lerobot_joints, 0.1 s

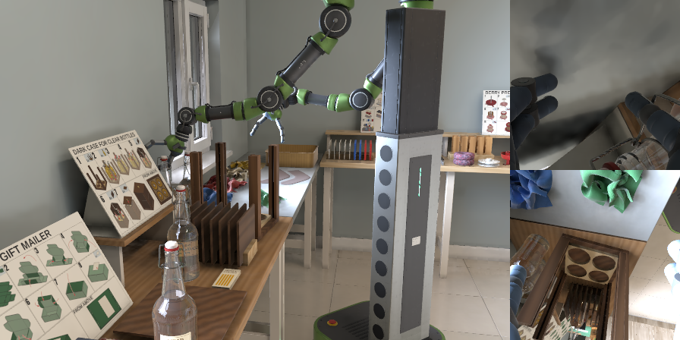R joints -35 28 70 40 -58 156, 535 234 1085, -19 37 -91, -56 -80 -21, 126, tips 0 -75 145, 12 74 146, -12 74 146. L joints 52 35 50 -9 -66 26, 477 838 1044, 21 85 -49, -12 -47 -87, 63, tips 0 37 145, 12 -42 146, -12 -43 146. Torso joints 830. Base. Camera -1381 1468 1414, 84 -51 -21, -52 -85 -1
{"right_j1.pos": -34.5, "right_j2.pos": 28.2, "right_j3.pos": 70.5, "right_j4.pos": 39.8, "right_j5.pos": -57.5, "right_j6.pos": 155.9, "right_grip.pos": 100, "right_thumb_x.pos": 0.0, "right_thumb_y.pos": -75.0, "right_thumb_z.pos": 145.2, "right_index_x.pos": 11.5, "right_index_y.pos": 73.8, "right_index_z.pos": 146.5, "right_middle_x.pos": -11.5, "right_middle_y.pos": 73.8, "right_middle_z.pos": 146.5, "left_j1.pos": 52.3, "left_j2.pos": 34.9, "left_j3.pos": 49.7, "left_j4.pos": -9.1, "left_j5.pos": -65.6, "left_j6.pos": 26.2, "left_grip.pos": 50, "left_thumb_x.pos": 0.0, "left_thumb_y.pos": 37.2, "left_thumb_z.pos": 144.9, "left_index_x.pos": 11.5, "left_index_y.pos": -42.3, "left_index_z.pos": 146.4, "left_middle_x.pos": -11.5, "left_middle_y.pos": -42.6, "left_middle_z.pos": 146.5, "t1.pos": 829.8, "forward.pos": 0.0, "left.pos": 0.0, "turn_left.pos": 0.0}

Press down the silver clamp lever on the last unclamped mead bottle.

{"right_j1.pos": -34.6, "right_j2.pos": 28.6, "right_j3.pos": 69.8, "right_j4.pos": 39.8, "right_j5.pos": -57.3, "right_j6.pos": 155.9, "right_grip.pos": 100, "right_thumb_x.pos": 0.0, "right_thumb_y.pos": -74.9, "right_thumb_z.pos": 145.0, "right_index_x.pos": 11.5, "right_index_y.pos": 74.1, "right_index_z.pos": 146.2, "right_middle_x.pos": -11.5, "right_middle_y.pos": 74.1, "right_middle_z.pos": 146.2, "left_j1.pos": 52.3, "left_j2.pos": 36.1, "left_j3.pos": 44.7, "left_j4.pos": -9.3, "left_j5.pos": -62.1, "left_j6.pos": 26.7, "left_grip.pos": 57, "left_thumb_x.pos": 0.0, "left_thumb_y.pos": 47.2, "left_thumb_z.pos": 145.9, "left_index_x.pos": 11.5, "left_index_y.pos": -42.6, "left_index_z.pos": 146.4, "left_middle_x.pos": -11.5, "left_middle_y.pos": -42.7, "left_middle_z.pos": 146.5, "t1.pos": 829.2, "forward.pos": 0.1, "left.pos": 0.2, "turn_left.pos": 0.0}
